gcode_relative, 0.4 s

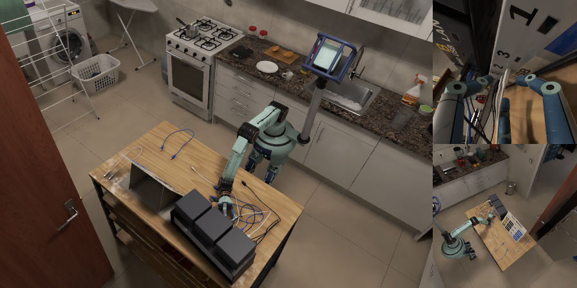R 734 175 59, 78 63 -2, -12 12 -99, 46, tips 0 -31 147, 26 15 146, -27 16 146. Base. Camera 1499 601 1574, -57 -40 -72, -62 78 6

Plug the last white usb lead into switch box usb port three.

G91 G1 X-24.6 Y-18.6 Z4.6 A-12.8 B-2.1 C2.8 S45.6
